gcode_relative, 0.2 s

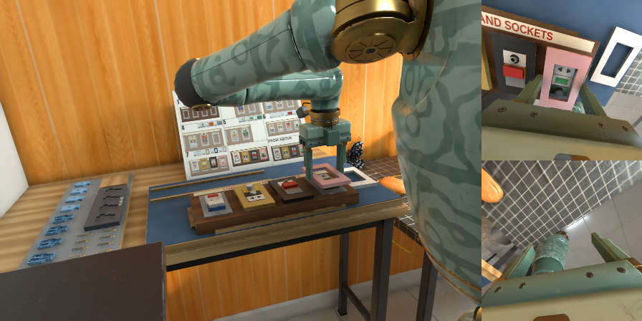R 465 -242 113, 0 0 -100, 0 -100 0, 110. L 334 261 86, 1 -1 -100, 35 -94 1, 71. Base. Camera -437 348 408, 93 14 -34, 12 -99 -8

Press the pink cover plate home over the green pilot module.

T2 G91 G1 X-0.4 Y-0.6 Z-2.6 A0.0 B0.0 C0.0 S59.7
